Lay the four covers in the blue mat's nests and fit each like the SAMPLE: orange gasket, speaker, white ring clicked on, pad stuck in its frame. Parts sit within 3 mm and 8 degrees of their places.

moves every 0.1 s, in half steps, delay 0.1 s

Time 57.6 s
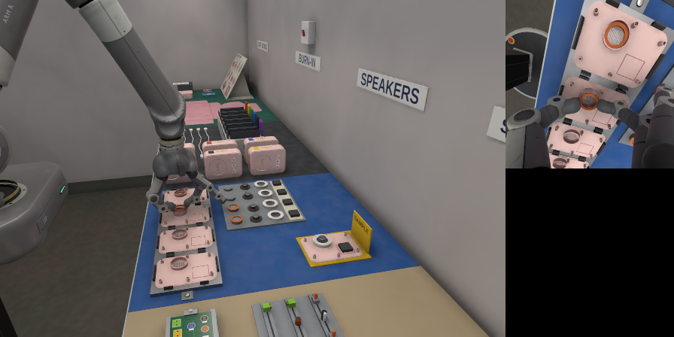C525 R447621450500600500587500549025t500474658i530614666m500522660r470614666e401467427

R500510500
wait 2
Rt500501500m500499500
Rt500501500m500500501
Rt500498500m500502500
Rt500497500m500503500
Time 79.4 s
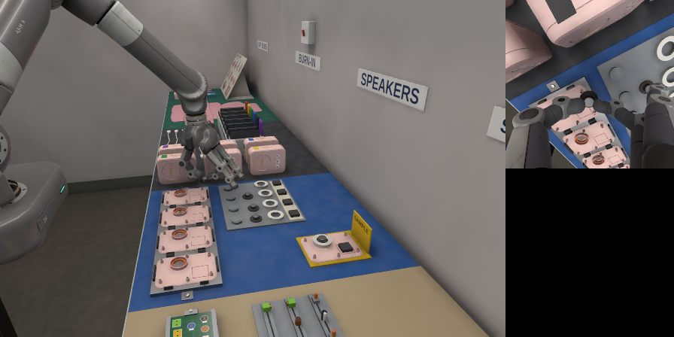C525 R458614482505600499595494468011t500481658i530610669m500515660r470609669e389479448

R432520482499500503500
R460520489
R485510497
hold
hold
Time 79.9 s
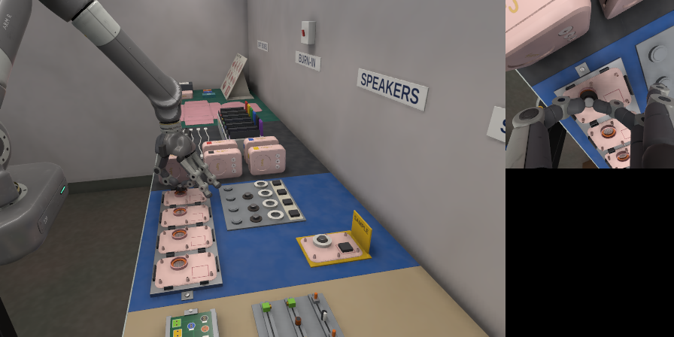C525 R442618478504600499595496468011t500481658i530610669m500515660r470608669e382475445

R502500499
hold
hold
R499502498
hold
hold
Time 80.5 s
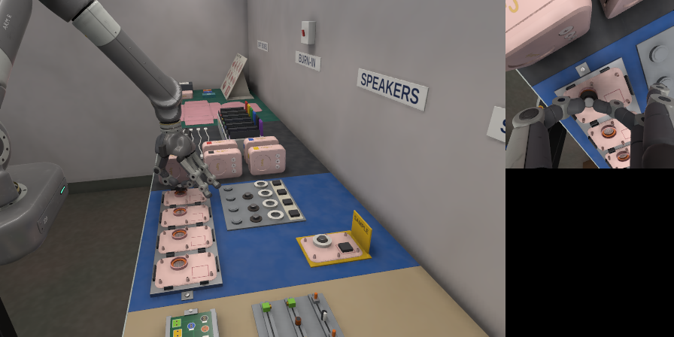C525 R442618478504600499595496468011t500481658i530610669m500515660r470608669e382475446

hold
R500508496
R498518492
R499518494
R501512497
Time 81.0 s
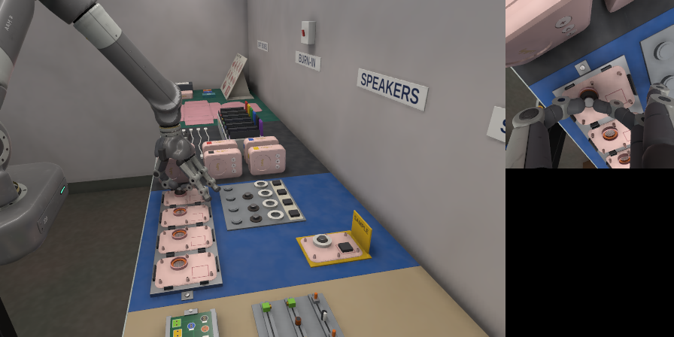C525 R441621476504600499595496468011t500481658i530610669m500515660r470608669e383476446

hold
Rt500503499m500498501r500499500
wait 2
Rt500501499i500503498m500499500
R499506498t500500499i500501500m500500499r500501500
Rt500498500m500502500
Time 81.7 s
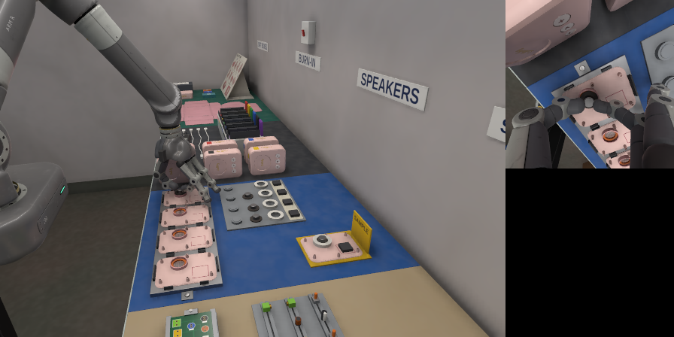C525 R442621476504600499595496468011t500480657i530610669m500515659r470607670e383476447

Rt500497500m500503500
Rt500495500i500499501m500505500
Rt500495500i500503498m500506500r500504497
Rt500497501i500509493m500505501r500510493
Ri500509493r500513491
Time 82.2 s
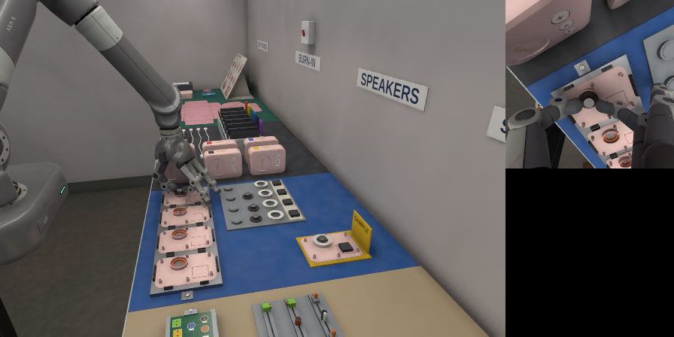C525 R441622476504600499595496468021t500476657i530611668m500520659r470610668e383477447

Ri500509493r500511491
Ri500508494r500507494
R503490501r500504496
R507472501i500503497
R529466498i500502498
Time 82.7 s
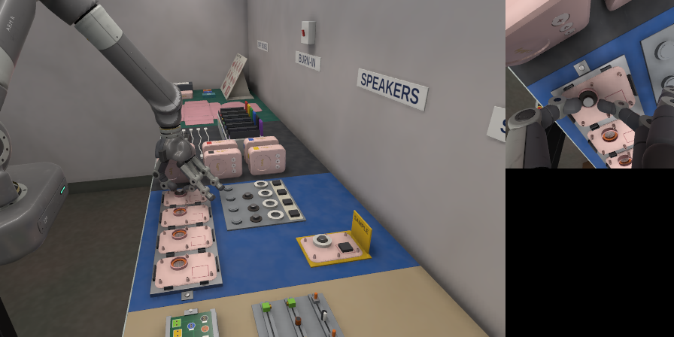C525 R442619476504600499595496468024t500475658i530623659m500522660r470620661e383476446

R563470496499500498500r500503497
R591482497i500504496
R603490497499500498500
R606496496498500496500r500503497
R606498496r500503497
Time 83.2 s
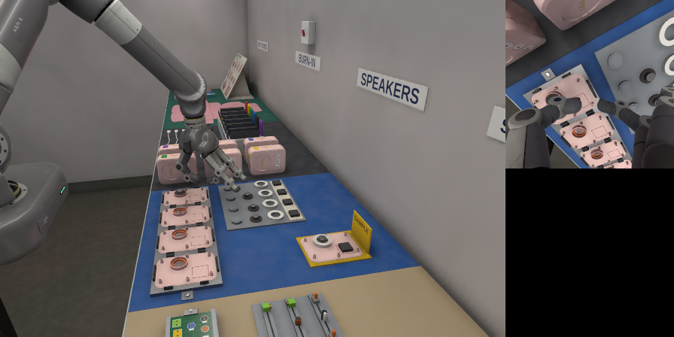C525 R466614475505600498595494468024t500475658i530622659m500522660r470619662e395480447

R607502497500502496500r500506495e558540519
R609506496r500507494e558544519
R591514497500500496500e555542514
R564526498
R536524499
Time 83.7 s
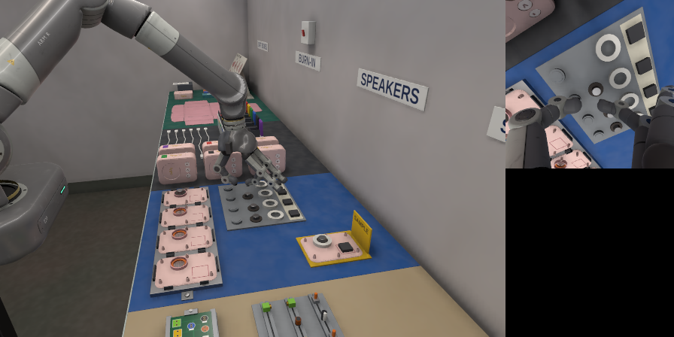C525 R491617474507600497594492468024t500475658i530622659m500522660r470624658e408489451

R513512500
hold
hold
hold
hold
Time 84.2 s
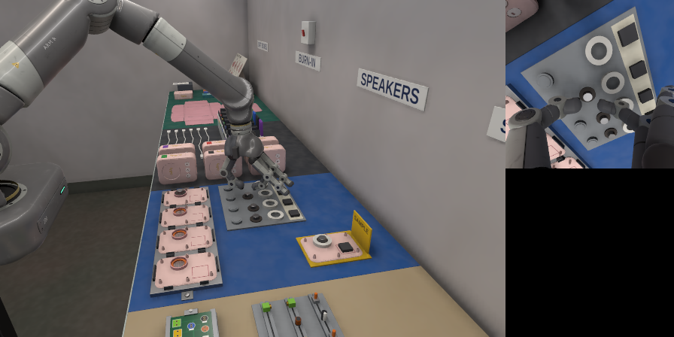C525 R494619474508600497594491468024t500475658i530622659m500522660r470625657e412493452

R499510498
R497522499
R497524499
R499518498
R499512498
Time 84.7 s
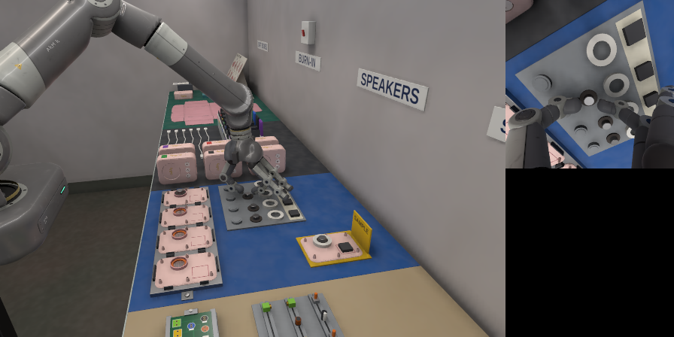C525 R494623474508600497594491467024t500475658i530622659m500522660r470625657e413494453

R500508500
R500504500
hold
hold
Rt500505500i500503497m500495500
hold
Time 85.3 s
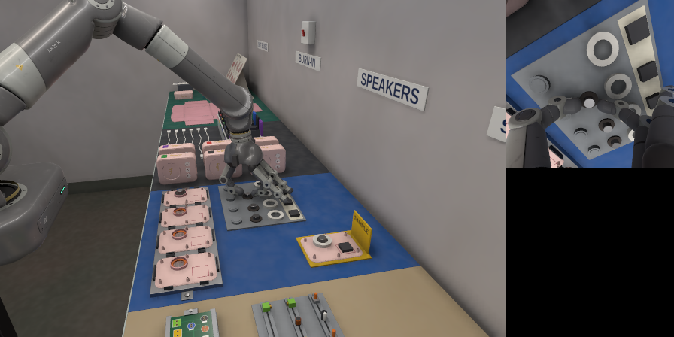C525 R494625474508600497594491467024t500475658i530622659m500522660r470625657e413495453

Rt500505500m500495500
Rt500504500m500495500
Rt500503500m500495500
Rt500499499m500499499
Rt500500499i500501499m500497498r500497502
Ri500498501r500495505
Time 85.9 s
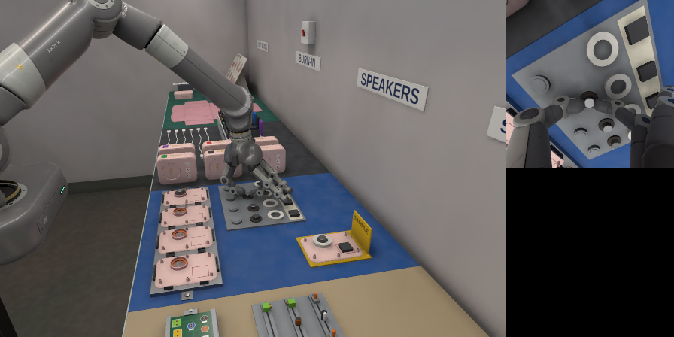C525 R494625474508600497594491467014t500479658i530621660m500517660r470624658e413495453

R500498500t500502499i500497503m500496499r500494505
R500494500i500497502r500492506
R497486499r500492506
R494478497t500503499i500499500r500493505
R477472487i500495503r500493504
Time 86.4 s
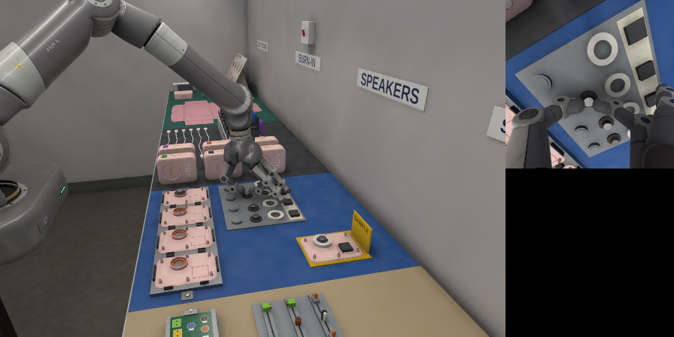C525 R493622474508600497594491468011t500480658i530616664m500515660r470613666e412493452

R452472473501500502500i500494504r500495503
R427478462i500493504m500497499
R412486454500500504500r500499501
R406494450
R406498450500500504500e452454469
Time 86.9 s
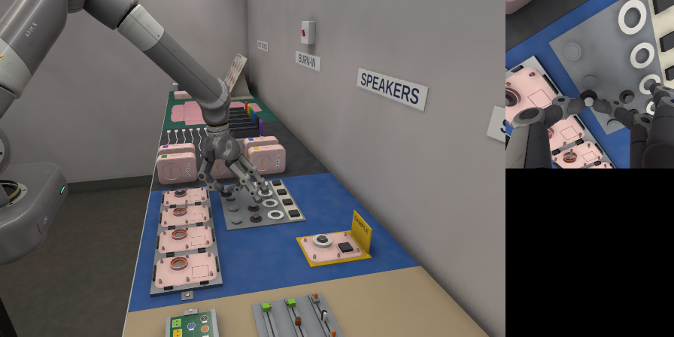C525 R475617465507600498594493467011t500480658i530608669m500515660r470609669e403482446

R406498450
R406500450500500504500
R416504456
R434508465
R458508477499500503500
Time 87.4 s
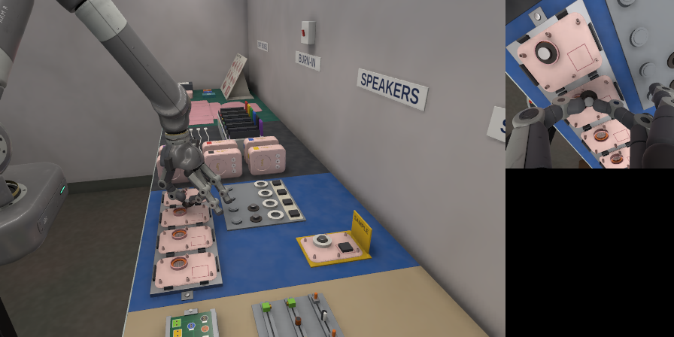C525 R449618451505600499594495468011t500480658i530608669m500515660r470608669e390469434

R484504491
R499500498
R500500500
hold
R499504498
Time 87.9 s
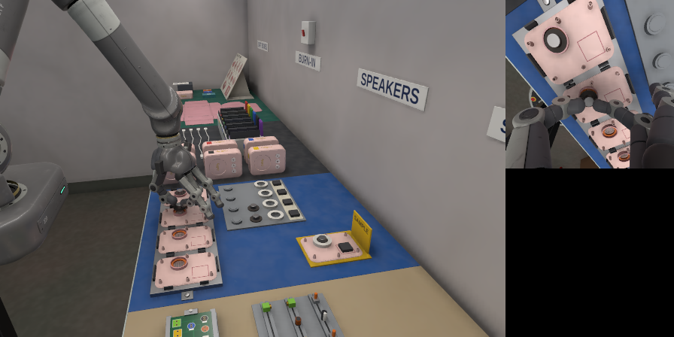C525 R447618450504600499594496467011t500480658i530608669m500515660r470608669e390468434

R499514498
R499520498
R499516498
R499508498
hold
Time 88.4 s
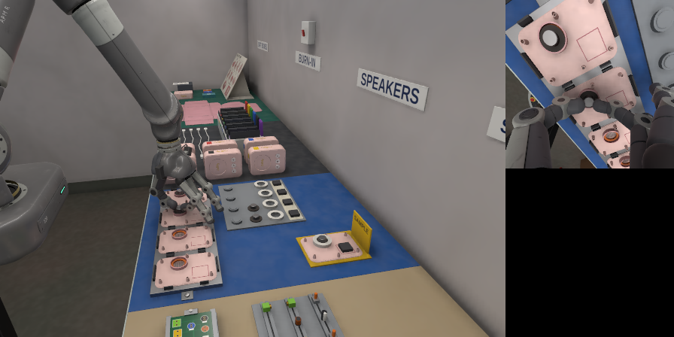C525 R446621450503600499595496468011t500480658i530608669m500515660r470608669e392470435

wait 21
Rt500501500m500498499
Rt500501500m500499500
Rt500499500m500501500
Rt500497500m500503500
Rt500495500m500504500
Rt500493500i500503498m500507500r500503498
Rt500496500i500509494r500509494
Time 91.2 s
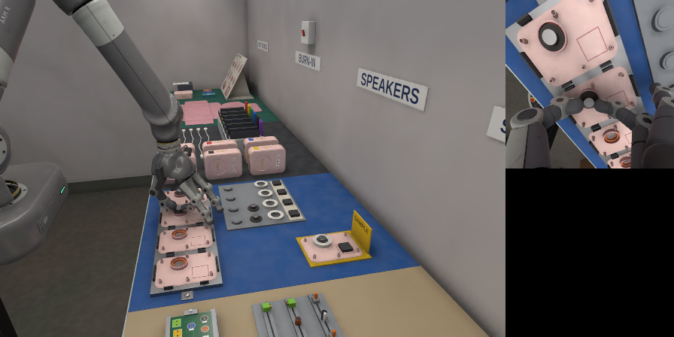C525 R446622450503600499595496468019t500477658i530608669m500519660r470608669e392470436

Ri500510493r500513491
Ri500509494r500512491
Ri500507495r500508493
R503494501i500506496
R505478502i500506496r500504496
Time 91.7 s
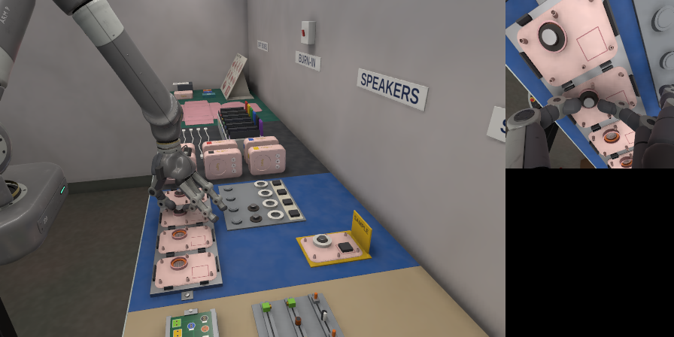C525 R447621450503600499594496467025t500474657i530621660m500523660r470620661e392470435

R522468502r500505496
R554470508
R586478513
R601488515i500502498
R605496514
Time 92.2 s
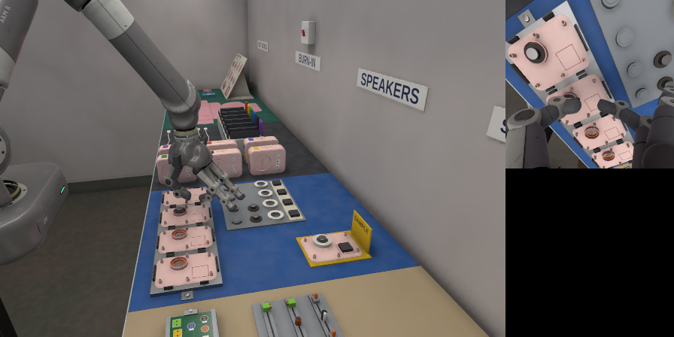C525 R461615452503600499595496467025t500474658i530623659m500523660r470624657e395470435

R608498515e555542532
R608502515
R605504514
R595510513501500497500
R569522511
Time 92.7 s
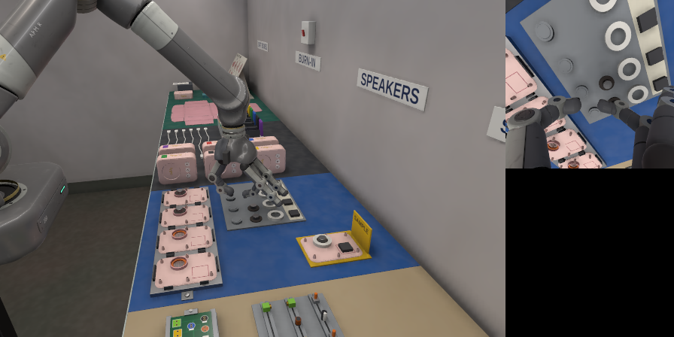C525 R490615456503600498595497467025t500474658i530623659m500523660r470625657e411482442

R540526508
R517514502
hold
hold
hold
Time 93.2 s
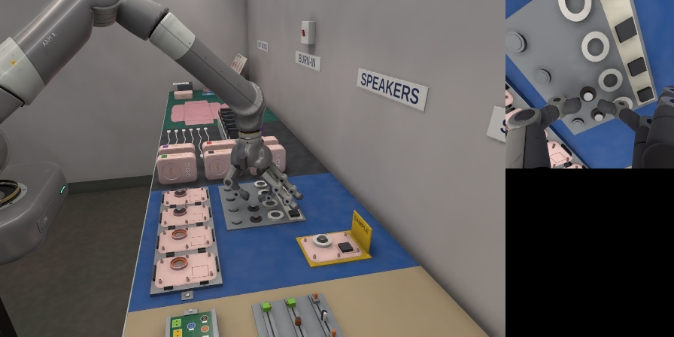C525 R498619457504600499594496467025t500474658i530623659m500523660r470625657e419489444

hold
R500512500
R500522500
R500524500
R497518499
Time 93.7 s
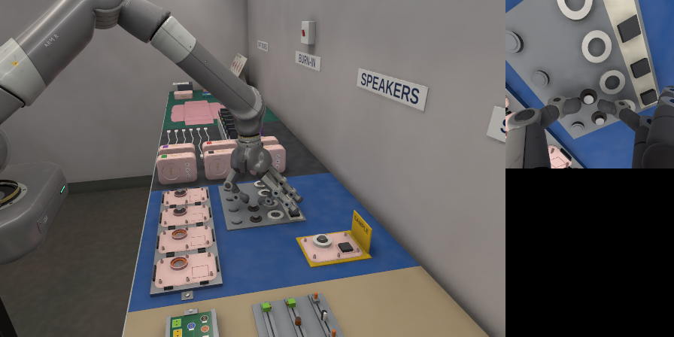C525 R498622457504600499594496468025t500474658i530623659m500523660r470625657e420490445

R499512498
R499508498
R500504500
hold
hold
hold
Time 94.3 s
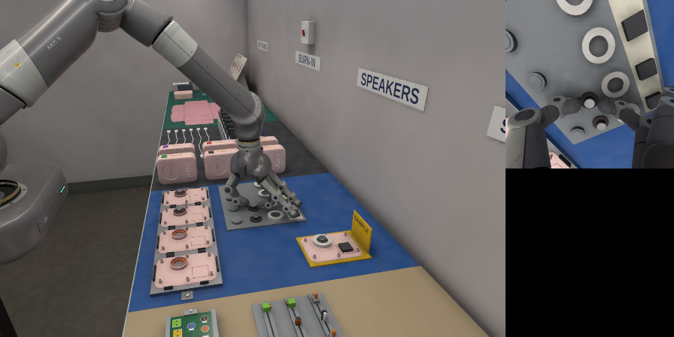C525 R498625457504600499594496467025t500474658i530623659m500523660r470625657e421492445

Rt500505500i500502498m500496500
hold
Rm500496500
Rt500504500m500496500
Rm500496500
Rt500503500m500496500
Rt500499500m500499500
Rt500500499i500500499m500498499r500497502
R500498500i500497502m500498498r500494505
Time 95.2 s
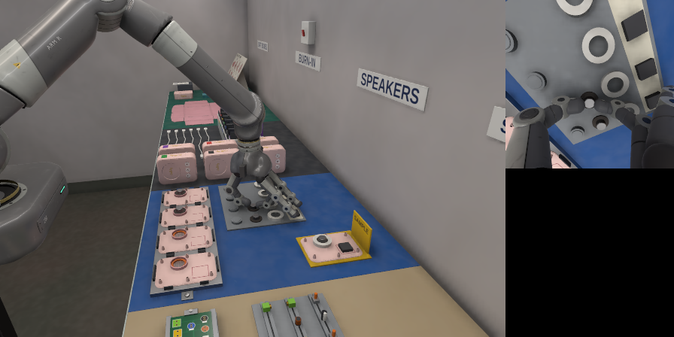C525 R498625457504600499594496467014t500480658i530622659m500517660r470625657e421492445

R500494500t500502499i500496503m500496498r500493506
R499488498i500498502m500497499r500492506
R496482497r500492506
R484476488i500502499m500498500
R466474475r500494504
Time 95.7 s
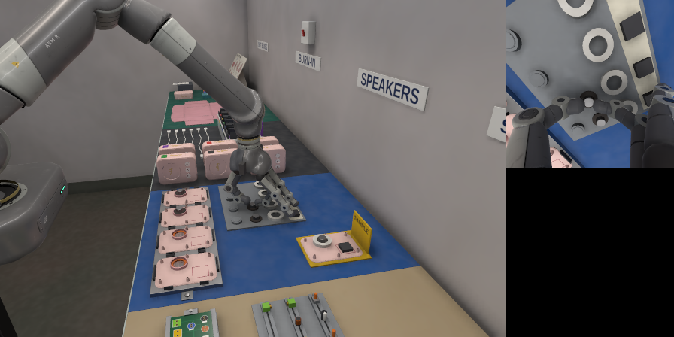C525 R498622457504600499594496467012t500480657i530614666m500515659r470615665e420490444

R447478460t500502499m500497499r500495503
R433484450
R423490444499500503500i500499501
R419494441e463458470
R421498440499498503500e465462469
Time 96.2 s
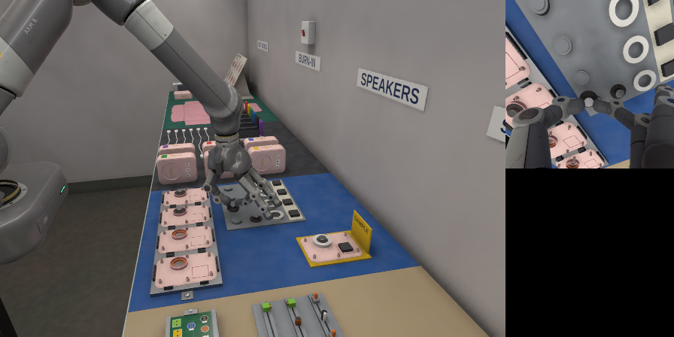C525 R482617445504600499594496467011t500480658i530615665m500515659r470608669e411477437

R422500442i500500499
R423500441499500503500
R423500441
R430504449499500503500
R445508461
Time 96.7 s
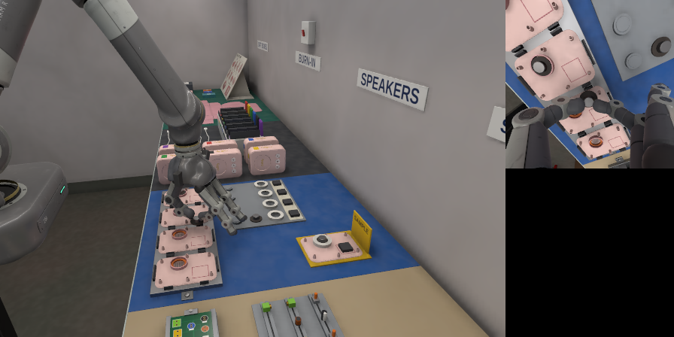C525 R458617427503600500595497468011t500480658i530610669m500515659r470608669e401465424

R468506474499500503500
R487504489
R497502499
hold
hold
